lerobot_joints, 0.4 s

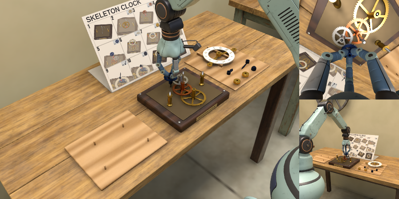R joints 17 34 91 3 47 -102, 496 -160 99, -2 0 -100, 12 99 0, 8, tips 0 -11 147, 12 6 147, -10 6 146. Torso joints 249. Base. Camera 60 620 758, 42 -62 -66, -84 -54 -3
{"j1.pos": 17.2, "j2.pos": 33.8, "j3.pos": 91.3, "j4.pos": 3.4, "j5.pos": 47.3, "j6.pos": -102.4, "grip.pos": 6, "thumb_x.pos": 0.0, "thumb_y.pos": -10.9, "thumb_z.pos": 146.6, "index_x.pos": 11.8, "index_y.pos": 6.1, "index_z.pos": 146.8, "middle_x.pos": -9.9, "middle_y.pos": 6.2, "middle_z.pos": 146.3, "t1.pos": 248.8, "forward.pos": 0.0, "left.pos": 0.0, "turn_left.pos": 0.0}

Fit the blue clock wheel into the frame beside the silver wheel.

{"j1.pos": 17.2, "j2.pos": 34.7, "j3.pos": 91.5, "j4.pos": 3.5, "j5.pos": 46.1, "j6.pos": -102.5, "grip.pos": 0, "thumb_x.pos": 0.0, "thumb_y.pos": -1.0, "thumb_z.pos": 141.6, "index_x.pos": -1.5, "index_y.pos": -2.5, "index_z.pos": 138.8, "middle_x.pos": 1.8, "middle_y.pos": 0.9, "middle_z.pos": 140.2, "t1.pos": 248.8, "forward.pos": 0.0, "left.pos": 0.0, "turn_left.pos": 0.0}
